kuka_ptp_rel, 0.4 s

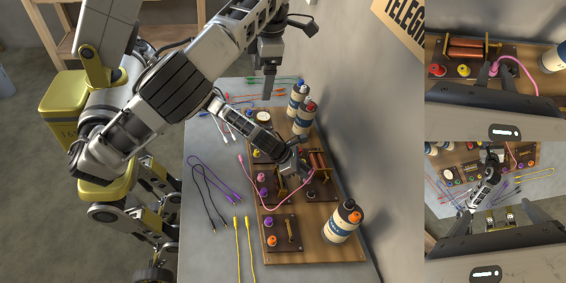R joints 139 12 -111 72 -42 98 -126, 425 -42 449, 0 0 -100, 0 -100 0, 110. L joints 51 -4 -62 63 5 -60 52, 622 -70 78, 75 -14 -65, -19 -98 0, 24. Torso joints 411. Base. Camera 291 -582 845, 1 66 -75, 100 -4 -2

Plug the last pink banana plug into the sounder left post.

L: PTP_REL {A1 -0.02, A2 1.94, A3 0.41, A4 7.26, A5 1.16, A6 -6.10, A7 -1.43}
